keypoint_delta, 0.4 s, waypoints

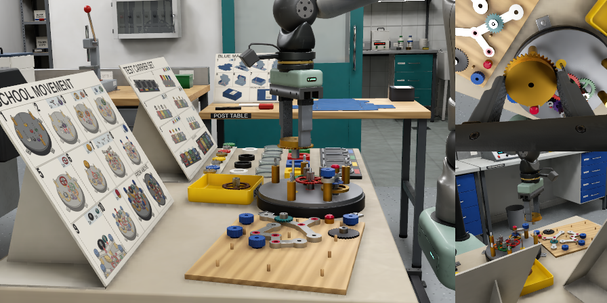R 117 191 1100, 0 100 0, -39 0 92, 55. Base. Camera 337, 0 19 98, 100 2 0

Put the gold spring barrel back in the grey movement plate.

R502509556495499510504499492 B500500500
